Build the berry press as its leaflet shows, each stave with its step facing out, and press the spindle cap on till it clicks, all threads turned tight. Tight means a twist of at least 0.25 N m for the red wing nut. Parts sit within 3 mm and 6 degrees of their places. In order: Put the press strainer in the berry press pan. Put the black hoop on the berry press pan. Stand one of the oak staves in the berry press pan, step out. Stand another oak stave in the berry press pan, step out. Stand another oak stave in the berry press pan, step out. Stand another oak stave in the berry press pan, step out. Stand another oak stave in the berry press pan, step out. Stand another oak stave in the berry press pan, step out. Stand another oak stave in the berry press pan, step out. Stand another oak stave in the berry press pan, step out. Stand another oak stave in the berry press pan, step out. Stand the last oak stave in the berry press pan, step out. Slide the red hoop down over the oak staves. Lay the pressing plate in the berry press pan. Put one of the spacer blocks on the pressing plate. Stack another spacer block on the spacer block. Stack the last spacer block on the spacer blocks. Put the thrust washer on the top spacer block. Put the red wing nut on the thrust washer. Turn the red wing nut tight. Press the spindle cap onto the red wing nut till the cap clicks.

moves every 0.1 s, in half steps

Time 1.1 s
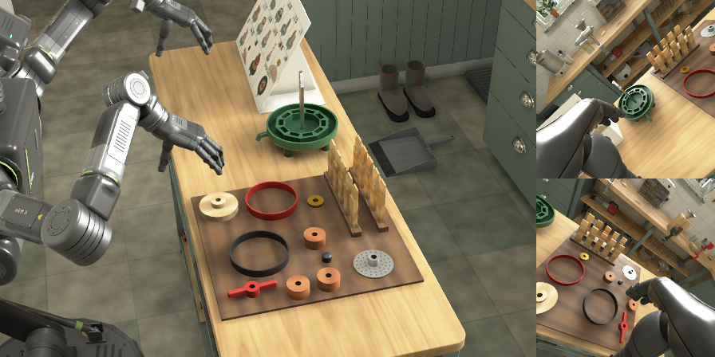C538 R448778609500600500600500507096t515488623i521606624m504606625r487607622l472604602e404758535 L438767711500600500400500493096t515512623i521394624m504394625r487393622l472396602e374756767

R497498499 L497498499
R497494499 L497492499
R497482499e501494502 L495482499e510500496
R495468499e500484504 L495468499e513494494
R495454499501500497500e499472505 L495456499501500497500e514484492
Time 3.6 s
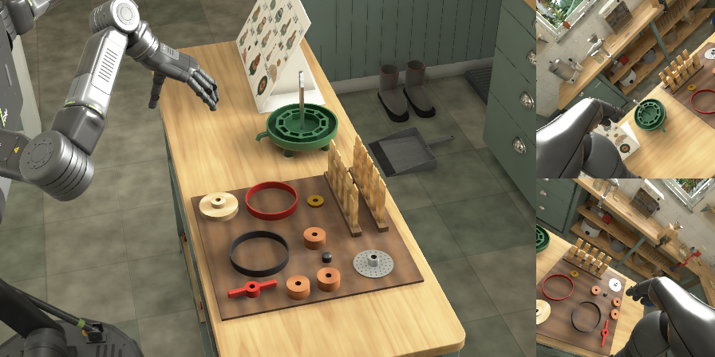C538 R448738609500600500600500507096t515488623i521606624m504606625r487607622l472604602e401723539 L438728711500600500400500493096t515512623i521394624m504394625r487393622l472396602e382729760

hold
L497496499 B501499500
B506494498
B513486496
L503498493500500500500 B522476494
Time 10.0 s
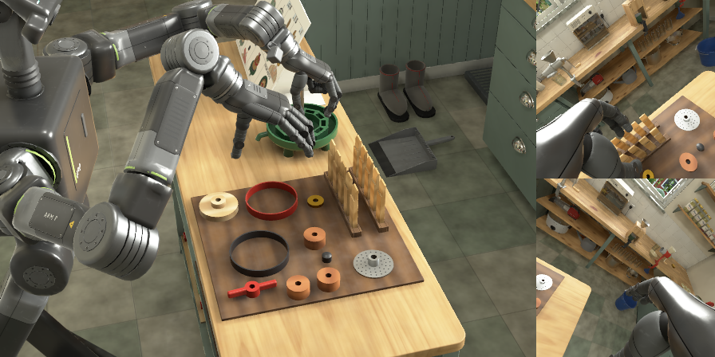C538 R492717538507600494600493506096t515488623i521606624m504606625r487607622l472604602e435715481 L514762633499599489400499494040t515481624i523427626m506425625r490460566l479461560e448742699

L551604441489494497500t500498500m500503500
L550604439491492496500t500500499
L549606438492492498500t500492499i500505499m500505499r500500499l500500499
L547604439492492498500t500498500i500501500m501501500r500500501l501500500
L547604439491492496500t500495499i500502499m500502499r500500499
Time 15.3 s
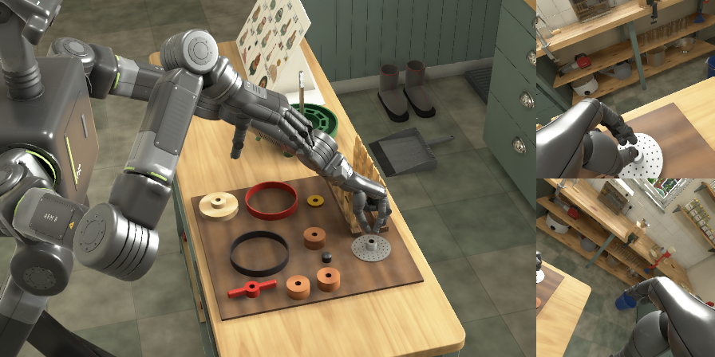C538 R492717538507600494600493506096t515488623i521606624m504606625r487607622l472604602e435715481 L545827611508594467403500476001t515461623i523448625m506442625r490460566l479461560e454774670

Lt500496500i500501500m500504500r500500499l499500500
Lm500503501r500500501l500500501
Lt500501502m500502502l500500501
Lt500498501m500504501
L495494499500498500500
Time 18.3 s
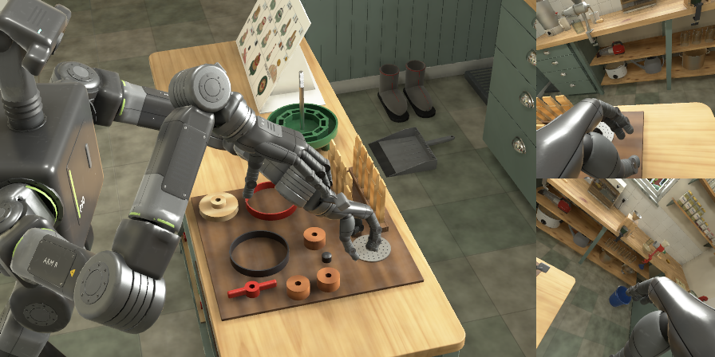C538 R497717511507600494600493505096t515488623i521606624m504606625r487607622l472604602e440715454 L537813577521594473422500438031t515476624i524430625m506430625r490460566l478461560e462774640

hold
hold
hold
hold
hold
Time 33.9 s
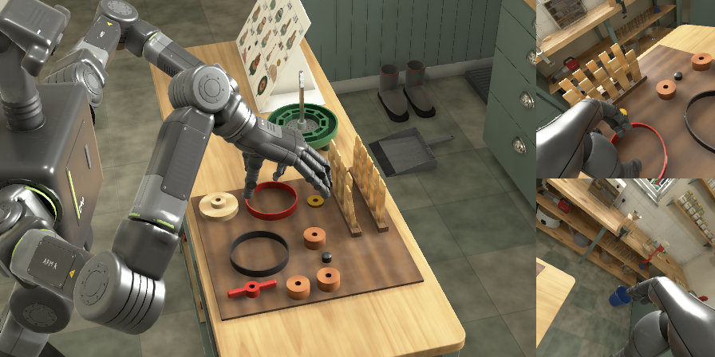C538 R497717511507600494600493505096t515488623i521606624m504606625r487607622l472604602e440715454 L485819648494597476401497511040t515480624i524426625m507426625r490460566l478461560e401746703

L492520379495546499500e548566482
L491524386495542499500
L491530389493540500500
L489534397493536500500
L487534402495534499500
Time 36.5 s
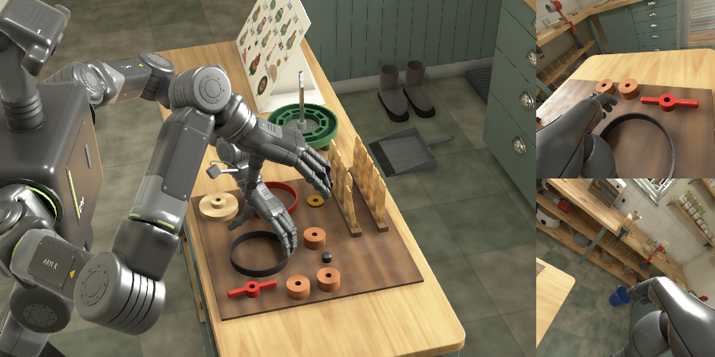C538 R497717511507600494600493505096t515488623i521606624m504606625r487607622l472604602e440715454 L481834607482595475419500559096t514534609i521371607m504373611r488378609l469384593e419773691

Lt501503497r499492495l501491491
L498504501t500501498r499493496
L498518501
L498528501l500499499
L499530498
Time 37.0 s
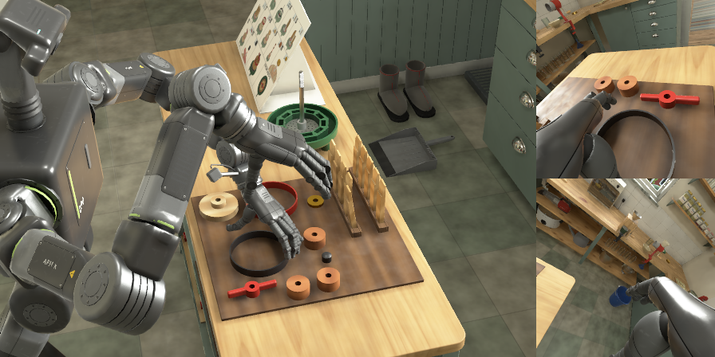C538 R497717511507600494600493505096t515488623i521606624m504606625r487607622l472604602e440715454 L481837607482595475419500559096t515536606i521371607m504370608r487369604l469375584e419774691

L499522498
L497510499
hold
L498498501
hold
Lt500497503i500502503m500502503r500503503l501503503
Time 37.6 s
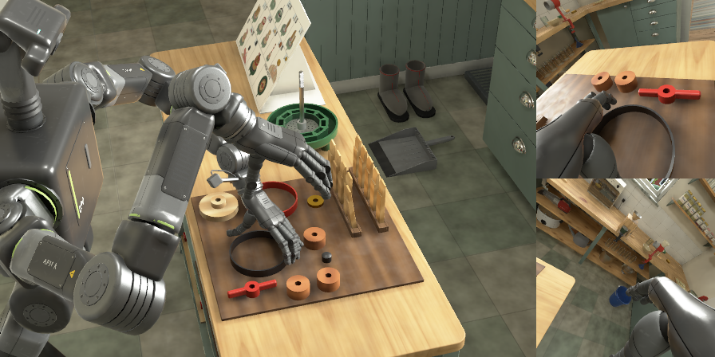C538 R497717511507600494600493505096t515488623i521606624m504606625r487607622l472604602e440715454 L481840607482595475419500559096t515536606i521371607m504370608r487369604l469375584e419775690

Lt500492507i500508507m500508507r500508507l502507508
Lt500489510i500511510m500512510r500512510l502509510
Lt500490507i500513509m500513509r500512509l501508508
Lt500493505i500510507m500513508r500512508l501510509
Lt500498502i500502500m500500499r500504502l500503503
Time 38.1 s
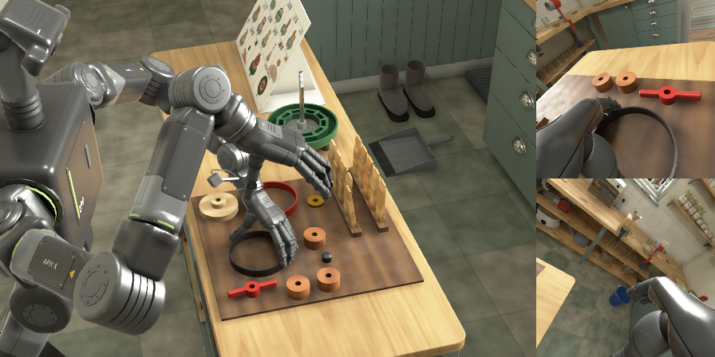C538 R497717511507600494600493505096t515488623i521606624m504606625r487607622l472604602e440715454 L481839607482595474419501559096t516528614i521382617m504382620r487386617l472389597e419775690

Lt499495502i499502500m500499497
Lt499490504i499504501m500500497r500498499
hold
Lt498489505i500511506m500508504r500504503l500503502
Li500513506m501510505r500504502l501504503
Lr500505502
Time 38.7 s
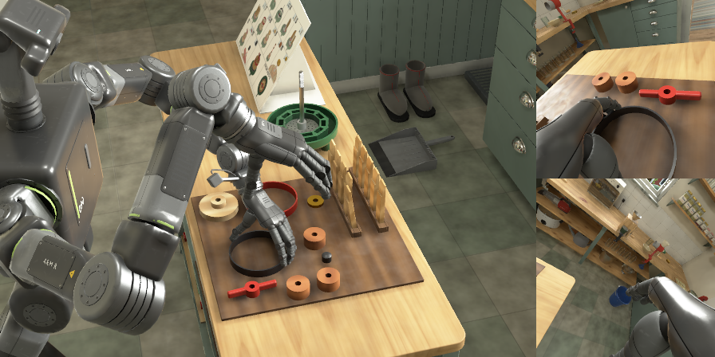C538 R497717511507600494600493505096t515488623i521606624m504606625r487607622l472604602e440715454 L481840607482595474419500559096t516525616i522381617m504381618r487385618l472391599e419775690

L497498499t498489504m501507502r500505502
L497482499
L497462499
L500446500
L500450500
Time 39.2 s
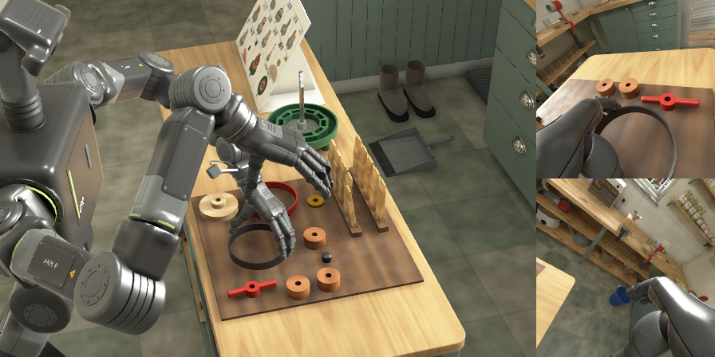C538 R498717511507600494600493505096t515488623i521606624m504606625r487607622l472604602e440715454 L481832608482595475419500559096t517523617i522380616m504380618r487385618l472392600e419773691

L499468498t496491503i499512505m501509503r501506502
hold
hold
hold
L501482521500494500500
L503464547500488500500t496492502i498512505
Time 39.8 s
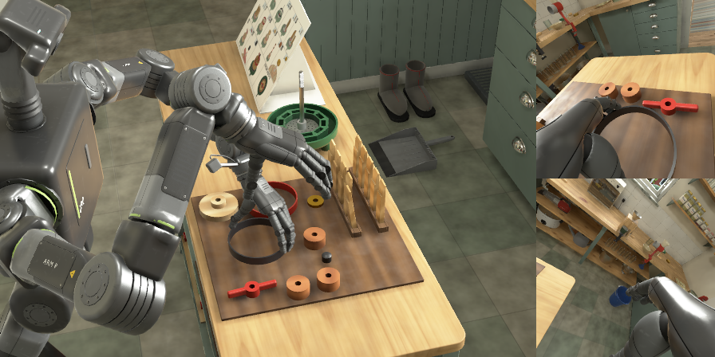C538 R498717511507600494600493505096t515488623i521606624m504606625r487607622l472604602e440715454 L481829609482595474418500558096t516524617i522380616m504380618r487385618l472392600e418770693

L505450581500480500500
L507448604500472500500
L509444619500468500500
L510444620500466500500
L513442621500464500500t495493502r501507502
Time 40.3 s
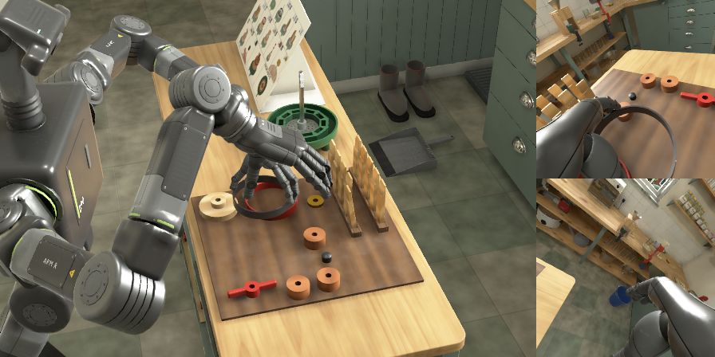C538 R497717511507600494600493505096t515488623i521606624m504606625r487607622l472604602e440715454 L484816634489595471407500537096t516523617i521380616m504380618r487385618l472392600e405751702

L516442619501462502500
L519438620501458502500
L518438618500458500500
L517438616500456500500
L519436615500456500500e464458499
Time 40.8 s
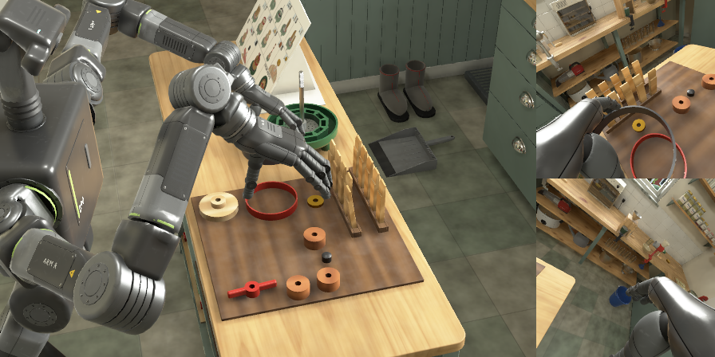C538 R497717511507600494600493505096t515488623i521606624m504606625r487607622l472604602e440715454 L489802665499595468400500501096t515523617i521380616m504380618r487385617l472392600e394733704

L521438616500456500500t496494502
L525440614500456500500
L526446611501456502500
L529450609503456501500
L535460607502458499500
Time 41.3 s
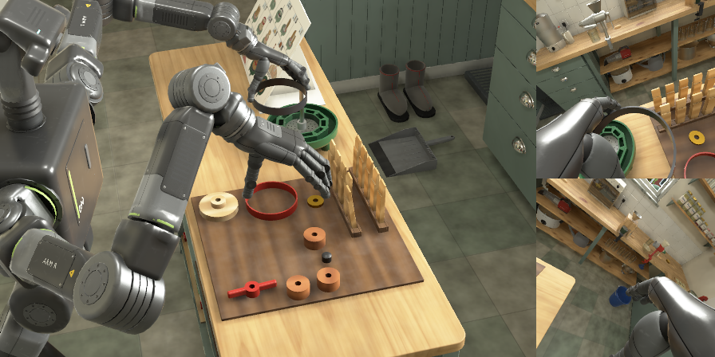C538 R497717511507600494600493505096t515488623i521606624m504606625r487607622l472604602e440715454 L496788694511595470407499463096t515524617i521381616m504380618r487385617l472392600e390729704

L539470603502458499500
L545484597502462499500
L546496591503464501500t497494501m501508502r502508503
L539522572501472502500
L530546550501478502500
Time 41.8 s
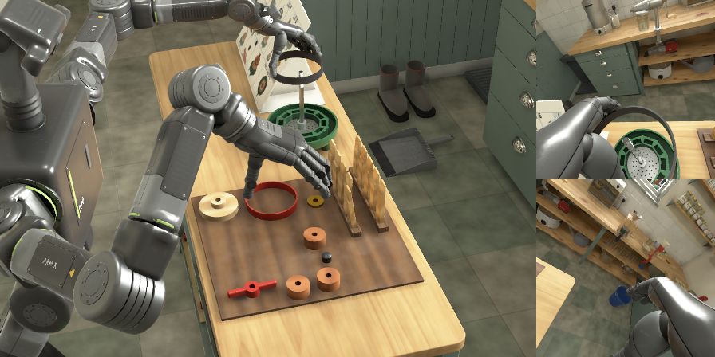C538 R497717511507600494600493505096t515488623i521606624m504606625r487607622l472604602e440715454 L507785719519595475423499436096t516523617i521380616m504380618r488385617l472392600e400741704

L516570523r501509503
L506584506
L498590497
L497594495502500499500
L498590497
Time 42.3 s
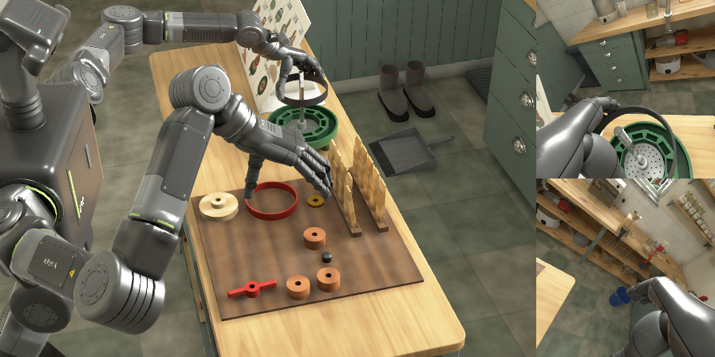C538 R497717511507600494600493505096t515488623i521606624m504606625r487607622l472604602e440715454 L509806722520595477426499432096t516523617i521380616m504380618r487385618l472392600e404748703

L499590498
L499574498
L498558497
L498530497
hold
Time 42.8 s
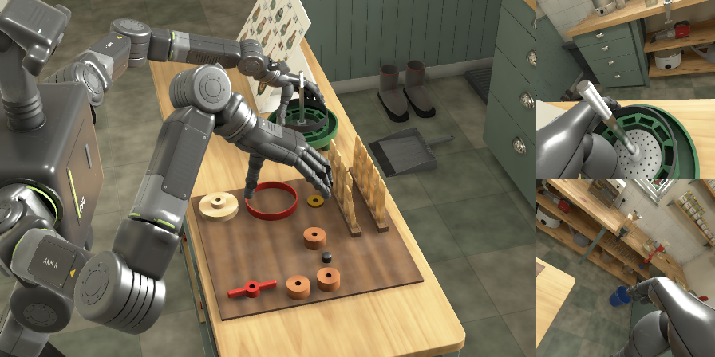C538 R498717511507600494600493505096t515488623i521606624m504606625r487607622l472604602e440715454 L509824722520595477426499432096t516523617i521380616m504380618r487385618l472392600e407756701

L497496499
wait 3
Lt494495501i498513505m502509502
hold
hold
L500496496
L499500494502500499500
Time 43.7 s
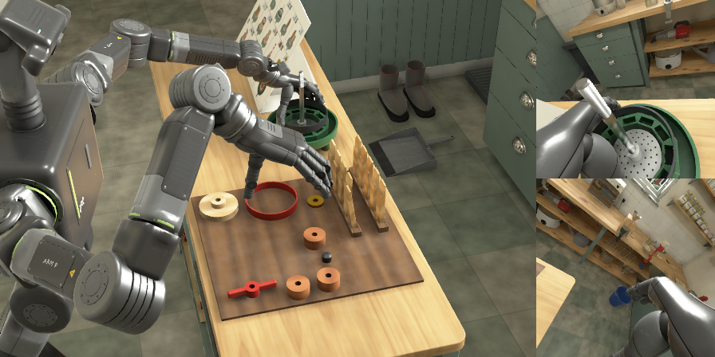C538 R497717511507600494600493505096t515488623i521606624m504606625r487607622l472604602e440715454 L509824722521595477427500432096t515523617i521380616m504380618r487385618l472392600e407756701

L499504494
L497508495502500499500
L498508497
L499510498
hold
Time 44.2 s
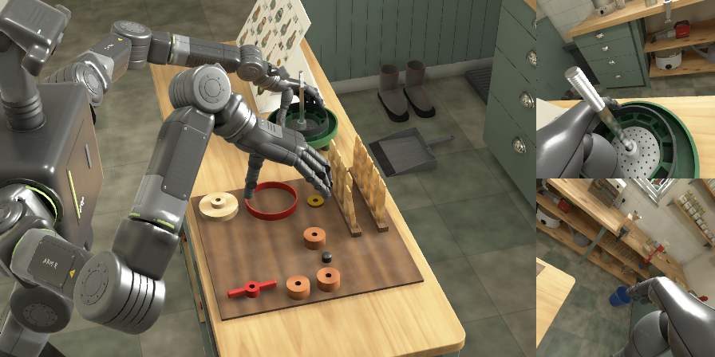C538 R497717511507600494600493505096t515488623i521606624m504606625r487607622l472604602e440715454 L509827721521595478426500432096t515523617i521380616m504380618r487385618l472392600e407757701

hold
Lt496495501
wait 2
Lt499497502i499508504m501505502r501506502
Lt499500500i500501500m500501500r500501500
Lt498500499i500499499m500499499r500499499l500499499
L498498497t498500499i500498498m500498498r500498499l500498499
Lt499502498i500498498m500498498r500498499l500497498
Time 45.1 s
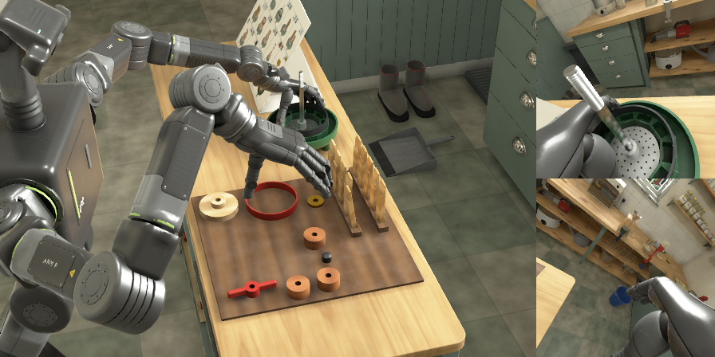C538 R497717511507600494600493505096t515488623i521606624m504606625r487607622l472604602e440715454 L509827721521595478427500432096t515525616i522378614m504378616r487383616l472390598e407757701

Lt499503498i500498498m500498498r500498498l500497498
Lt499508494i500494495m500494494r500491492l501495495
Lt500510492i500492493m500492493r501489490l498487487
Lr501492493
Lt501503496i499498497m500497497r500494495l498492491
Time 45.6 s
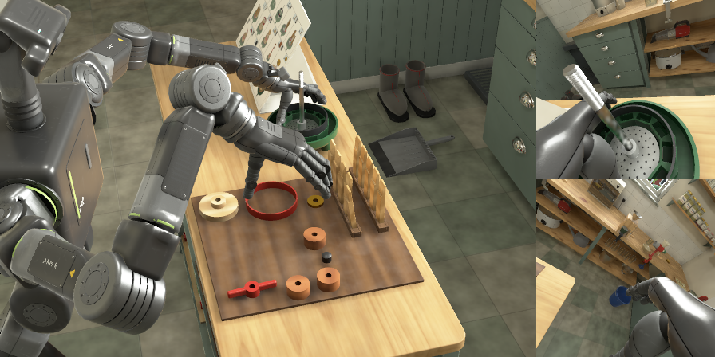C538 R497717511507600494600493505096t515488623i521606624m504606625r487607622l472604602e440715454 L509827721521595478426501432096t515536607i522370607m504369609r488372607l470378587e407757701

Ll499496495
Ll499497496
L499488498
L499464498
L499436498
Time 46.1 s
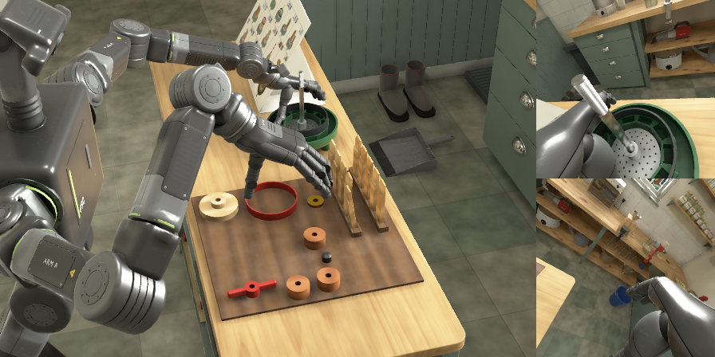C538 R498717511507600494600493505096t515488623i521606624m504606625r487607622l472604602e440715454 L509823721521595478427501432096t516536606i521370606m504369608r487369604l470377586e407756701

L499412498
L499400498
L498394497
L498394497
L498396497
